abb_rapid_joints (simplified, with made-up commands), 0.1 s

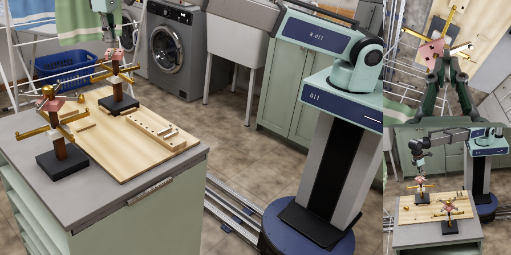R joints 44 105 211 209 1 -110 19, 650 -576 286, -5 6 -100, 89 46 -1, 9. Torso joints 654. Base. Camera 1222 390 635, -60 -60 -53, -72 69 4
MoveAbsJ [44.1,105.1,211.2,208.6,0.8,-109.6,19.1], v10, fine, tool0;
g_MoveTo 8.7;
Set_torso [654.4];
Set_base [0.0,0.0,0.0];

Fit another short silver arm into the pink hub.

MoveAbsJ [45.5,103.6,231.4,228.8,-0.1,-109.5,-0.1], v1000, fine, tool0;
g_MoveTo 0.0;
